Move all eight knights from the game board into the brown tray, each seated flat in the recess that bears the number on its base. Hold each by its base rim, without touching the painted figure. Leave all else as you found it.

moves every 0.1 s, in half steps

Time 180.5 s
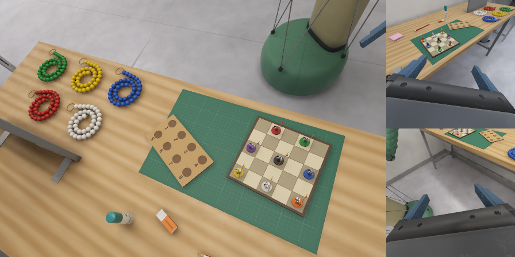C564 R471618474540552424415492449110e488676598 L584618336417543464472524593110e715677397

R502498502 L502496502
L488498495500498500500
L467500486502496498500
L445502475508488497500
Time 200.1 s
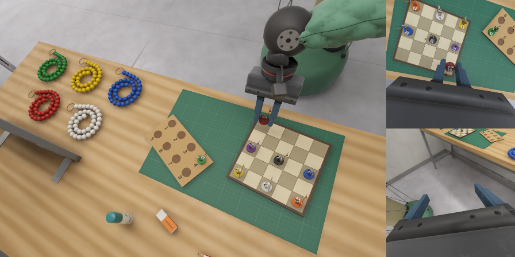C564 R471618474540552424415492449110e488676598 L517635311482590461410501543024e649551330

L398494522500516502500
L396496522500518502500
L394494522500518502500
R502496502 L394494522500518502500
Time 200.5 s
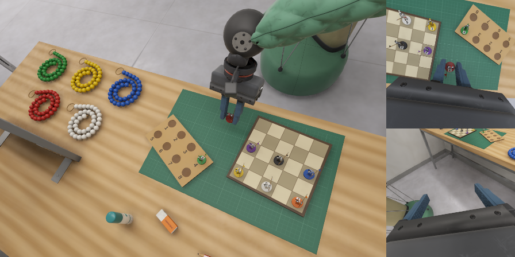C564 R471618474540552425415492449110e488676598 L495635315478590463415501553024e627539333

L394494522500518502500e385484517
L397494520500518502500e389496517
R502498502 L395494520500518502500
L399496520500516502500
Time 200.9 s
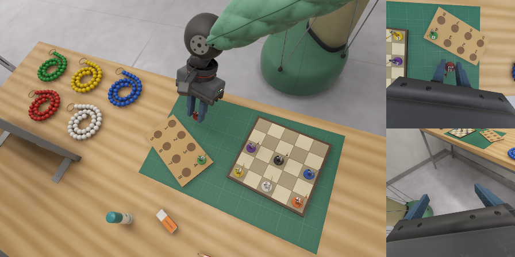C564 R471619474540552425415492449110e488676598 L473635319473590466423500563024e606536337

L401496520500512500500
L421502515
L443506511500502502500
L468510506
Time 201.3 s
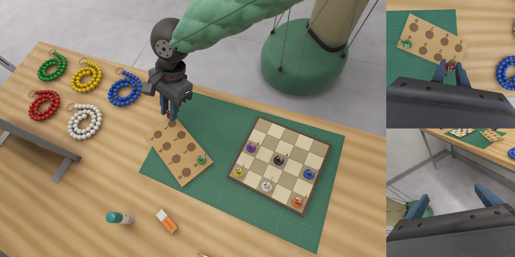C564 R470619474540552425415492449110e488676598 L456636322472590468426500567024e589536342

L488508503
L500504502
L504502500
hold
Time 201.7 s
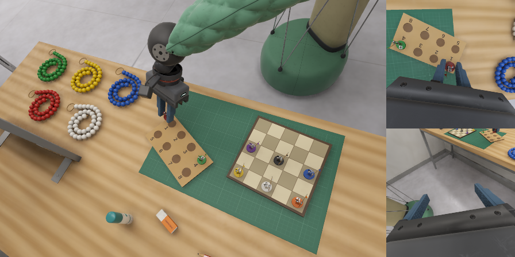C564 R471618474540552424415492449110e488676598 L454638323471590468426500568024e587536342

L502498502
hold
hold
L502498502
L502512504504500494500
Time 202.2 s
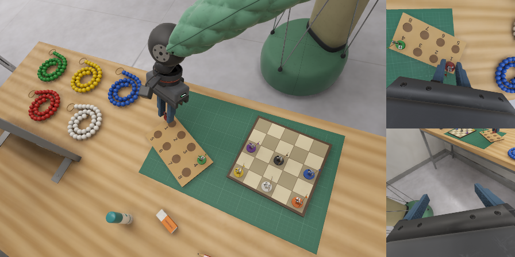C564 R471618474540552424415492449110e488676598 L454639323471590468426500568024e587536342

L504526504511500489500e468536496
L504534504515500485500
L504536502517500485500
L502528504515500489500
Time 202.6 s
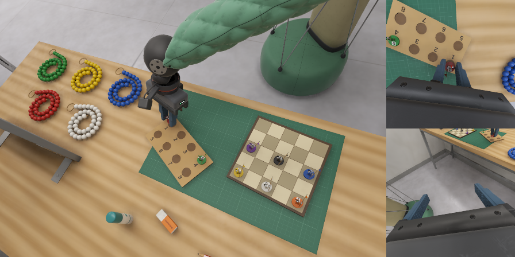C564 R471619473540552425415492449110e488676598 L454646323479595477426500568024e583542341

L502522502508500493500
R502496504 L500510502504500496500
L500506502500500500500
L500500500494500506500
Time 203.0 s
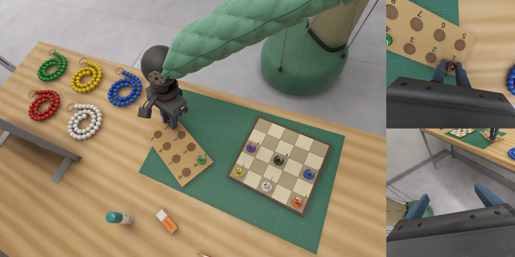C564 R471618474540552424415492449110e488676598 L454650323483597481426500567024e581545341

L500496500487500511500
L500496500481500517500
L502498502479500519509
L502496502485500513500
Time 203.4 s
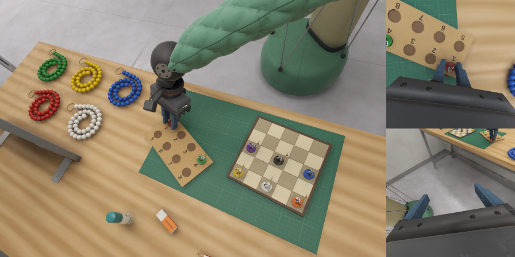C564 R471618474540552424415492449110e488676598 L454650322473592470426500567025e582541342

hold
hold
hold
hold
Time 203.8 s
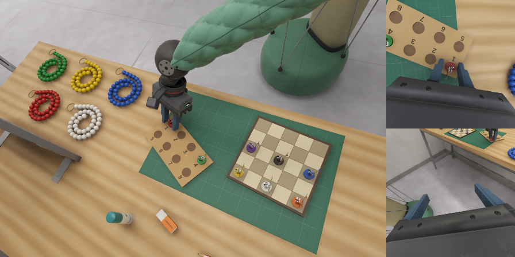C564 R471618474540552424415492449110e488676598 L454650322471590468426500567033e583540342

hold
hold
hold
L500496504
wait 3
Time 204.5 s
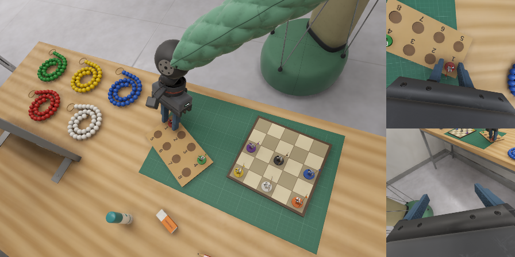C564 R471618474540552424415492449110e488676598 L453650323471590468426500567033e582540342

L504472504e494508500
L506446506
L510418507
L522410503
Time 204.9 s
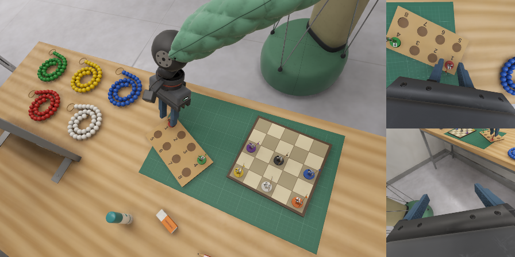C564 R471618474540552424415492449110e488676598 L454642323471590468426500567033e586537342

L551424489
L580454471500502500500
L597480460e588518467
L601492458500504500500e592530466
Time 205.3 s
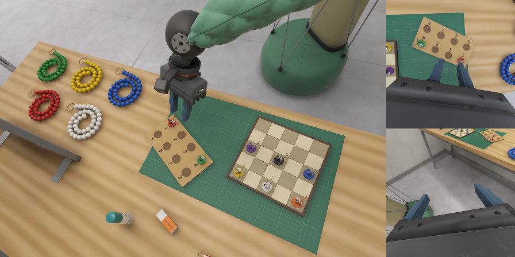C564 R471618474540552424415492449110e488676598 L468631318470590469427500568033e604535338

L601498458
L601496458498502500500
L601494460498502500500
L603496460498504500500
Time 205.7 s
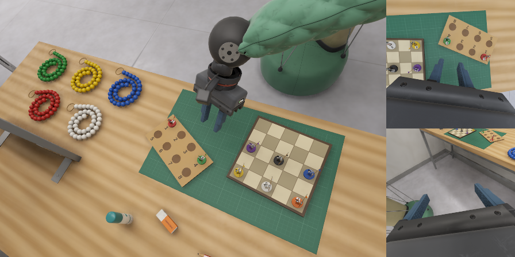C564 R470618474540552424415492449110e488676598 L489631309469590468428500570033e627542332

L603496458
L599496458500502500500e599576482
L597496458500502500500
L593498462500502500500
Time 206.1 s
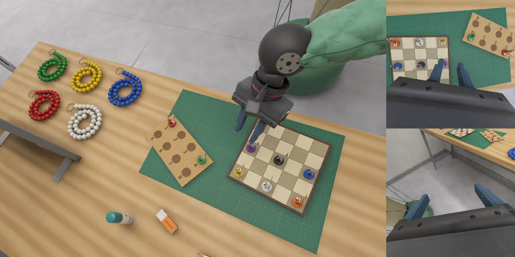C564 R471618474540552424415492449110e488676598 L509631300468590469430500572033e652559328

L580500469
L566504476
L557506477
L551514481
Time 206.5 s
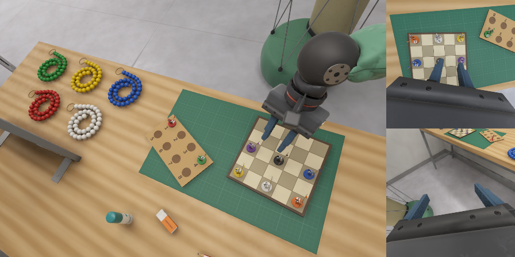C564 R470618474540552424415492449110e488676598 L523632294468590469431499572033e667586328

L543522485
L533526490
L516518497498502498500
L506508502
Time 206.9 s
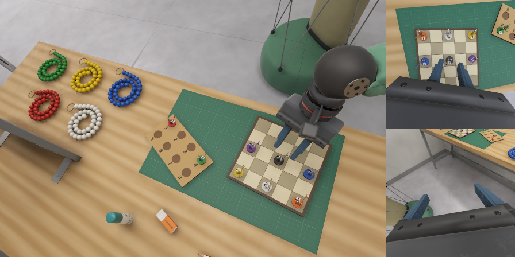C564 R471618474540552424415492449110e488676598 L529638292468590470431500572033e670607330

L502502504
hold
L504498502
hold
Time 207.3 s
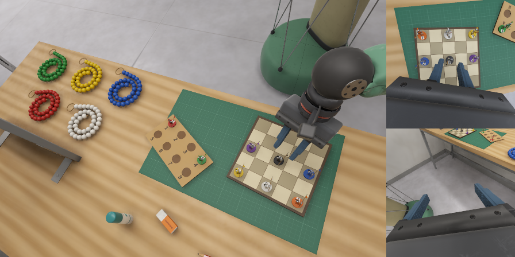C564 R471618474540552424415492449110e488676598 L529638292468590469431500573033e670607330

hold
hold
L496508498
L490522493
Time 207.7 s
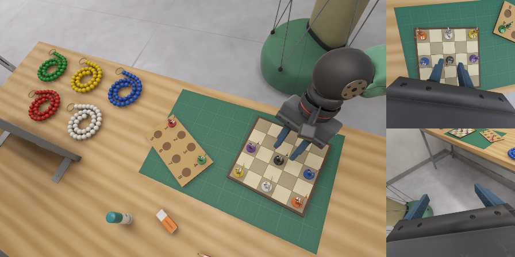C564 R471618474540552424415492449110e488676598 L529639291468590469431500573033e670606330

L491530491
L493530492
L498526494
L502520498
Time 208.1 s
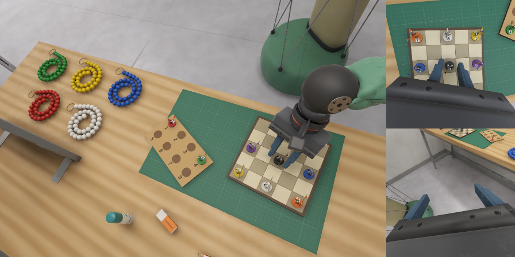C564 R470618474540552424415492449110e488676598 L526646289468590469431501572033e668596328

L506516502
L506506502
L508502504
hold
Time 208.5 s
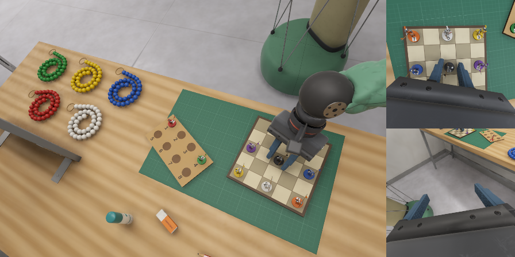C564 R471618474540552424415492449110e488676598 L525649289468590469431500573033e668592328

L510496503
L510496503500500500489
hold
hold
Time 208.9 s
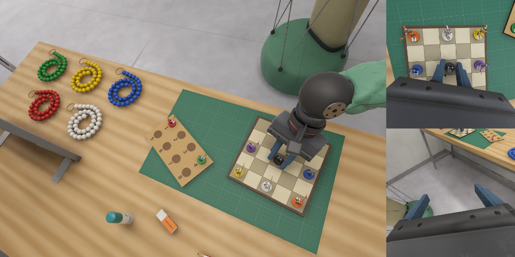C564 R471618474540552424415492449110e488676598 L525650289468590469431500573024e668592328

hold
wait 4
L512494503
hold
L512496505
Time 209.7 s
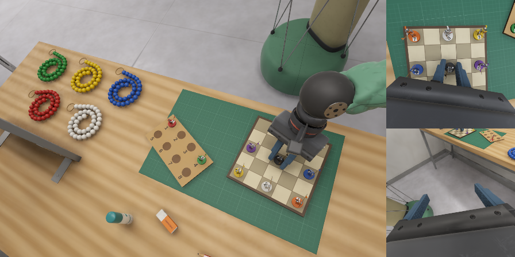C564 R471618474540552424415492449110e488676598 L526649289468590469431500573024e668595328

hold
hold
L510474505
L508452502
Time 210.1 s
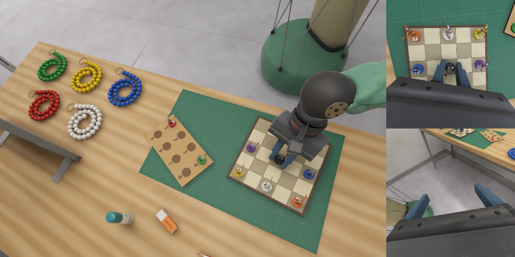C564 R470618474540552424415492449110e488676598 L526648289468590469431500572024e668597328

L496436502e484400495
L480434501e468340494
L466438502e450330497
L450460501500498500500e424346499
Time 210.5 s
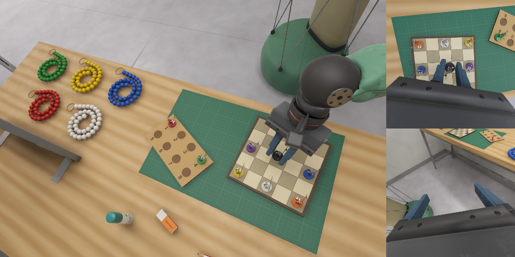C564 R471618474540552424415492449110e488676598 L522636288468590469431500572024e664578328

L436480498e404364502
L420492495500498500500
L408494494500496502500
L400494496500496502500
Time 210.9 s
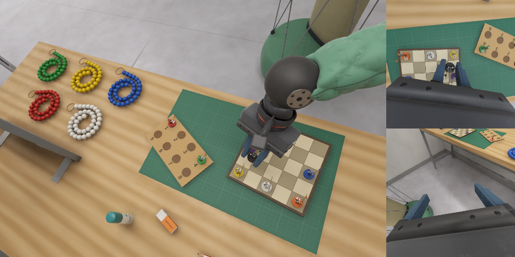C564 R470618474540552425415492449110e488676598 L506635287469590469429500571024e644553329

L400494498500496502500
L398494496500496500500
L400494494500496500500
L400494494
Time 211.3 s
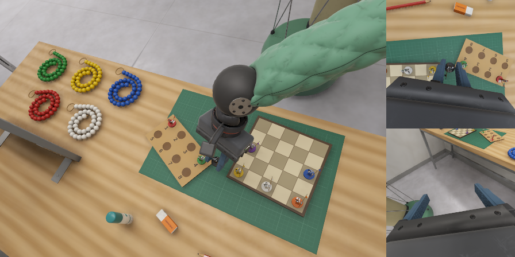C564 R471618474540552425415492449110e488676598 L484635286470590468427500569024e617543332

L408498494498498502500
L420500495498498502500
L442506498
L468508498
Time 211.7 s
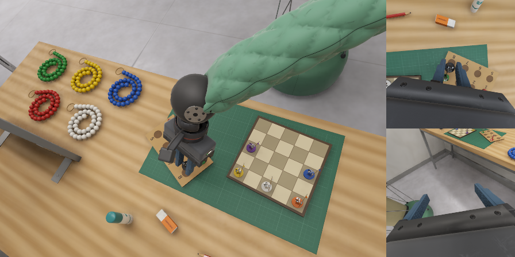C564 R470619474540552425415492449110e488676598 L467636285470590467427500568024e599542336

L488508499
L500504500
L504502502
hold
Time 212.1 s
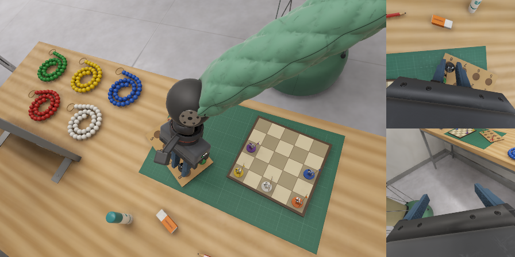C564 R471618474540552424415492449110e488676598 L465638284470590467427500568024e596543336

hold
L502496502
hold
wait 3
L498494502
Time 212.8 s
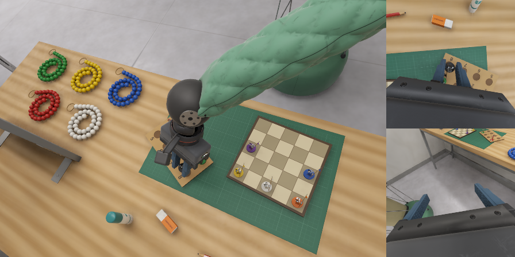C564 R471618474540552424415492449110e488676598 L465638284470590467427500568024e596543336

hold
hold
hold
L504512504506500494500
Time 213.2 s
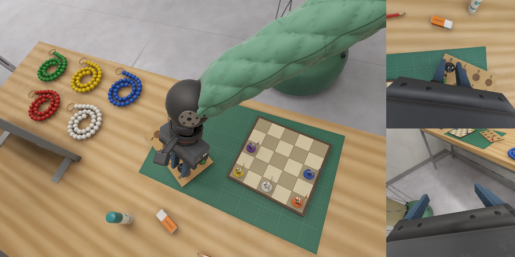C564 R471618474540552424415492449110e488676598 L465638284470590467427500568024e596543336

L504528506513500491500
L502538506517500487500
L502534504515500485500
L502526502513500487500
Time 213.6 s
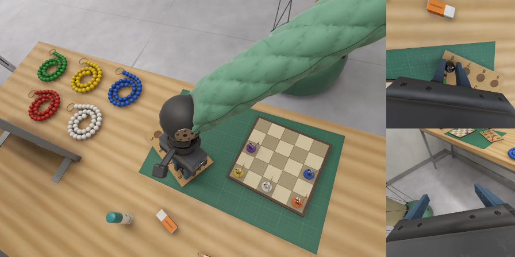C564 R470619474540552425415492449110e488676598 L465647285479595478427500568024e590548336

L502518502509500491500
L502512502
L502504502500500500500
L500500500494500506500
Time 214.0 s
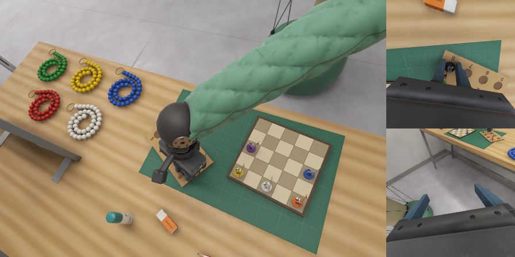C564 R471618474540552424415492449110e488676598 L465650284482596480426500568024e587550336

L500498500487500511500
L500496500481500517500
L502494500479500521509
L502494502485500515500
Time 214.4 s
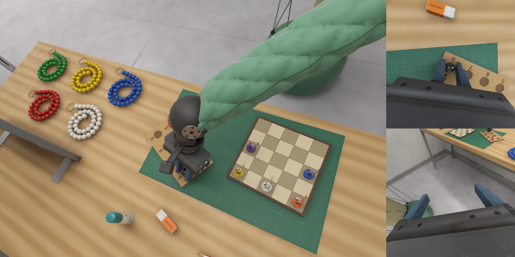C564 R471618474540552424415492449110e488676598 L465650284471590468427500568024e591547336

hold
hold
hold
hold
hold
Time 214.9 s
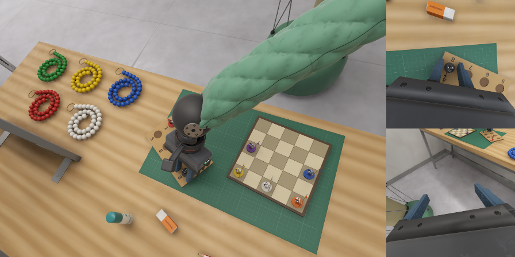C564 R470618474540552424415492449110e488676598 L464650284470590467427500568033e592546336

L506468506e494506500
L509442509e506494500
L523416509e524482499
L542412509e540478496
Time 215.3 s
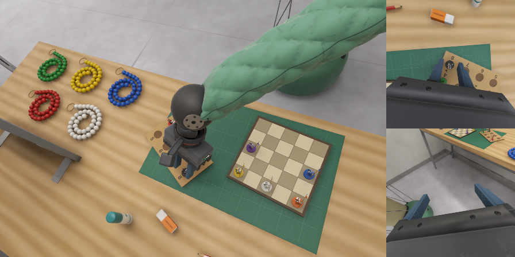C564 R471618474540552424415492449110e488676598 L466641285470589467427500568033e597542336

L574436503500502500500
L602468498500504498500
L621492493500506498500
L621496495500508500500e614534477
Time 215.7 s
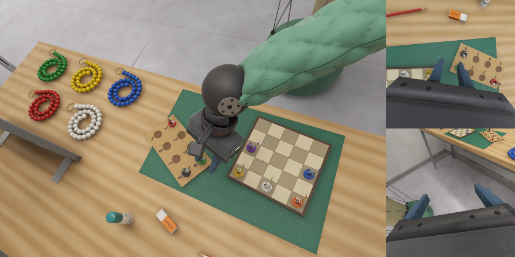C564 R471618474540552424415492449110e488676598 L485632285469589468428500570033e619541333

L621498495500508500500e620550477
L619496495500508500500
L602494498500506498500
L590496500500506498500
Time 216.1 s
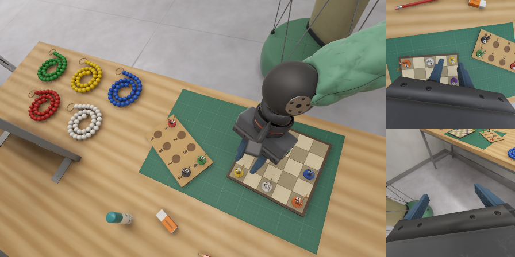C564 R471618474540552424415492449110e488676598 L508632284467589470432500574033e646553329

L580496499e577576493
L572498496500504500500e571598492
L560498498e557614493
L556498499500502498500e544638495
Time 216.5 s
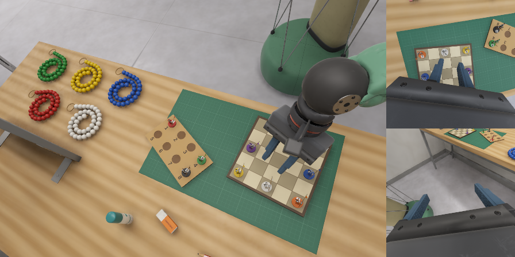C564 R471618474540552424415492449110e488676598 L522632283466589471435500576033e664576328

L552498501500502498500e532642504
L554502499500504498500e521638509
L564502500500504500500e527630520
L578502499e534612528
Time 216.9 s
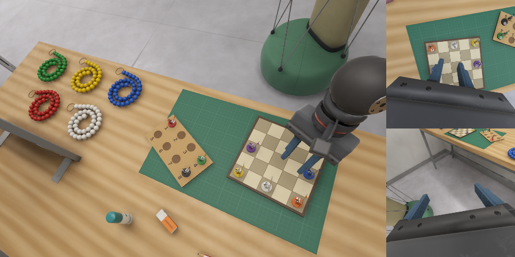C564 R470618474540552425415492449110e488676598 L533633282465589472437499577033e671611331

L578510499
L562518498
L542522499
R500498502 L520518501
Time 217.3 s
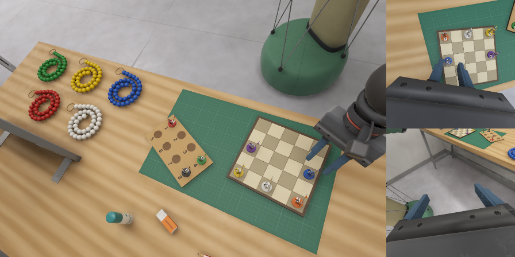C564 R471618474540552424415492449110e488676598 L545636282465589472437499577033e677628337

L508510502
L502504502
hold
R502498502
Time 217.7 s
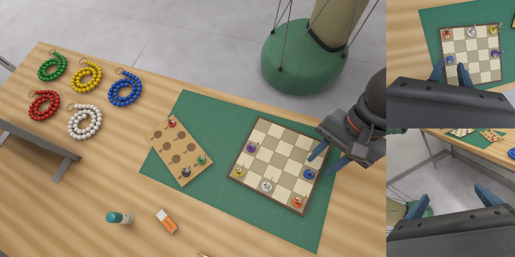C564 R470618474540552424415492449110e488676598 L546638282465590472437500577033e678630337

L502496502
hold
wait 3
L500496502
hold
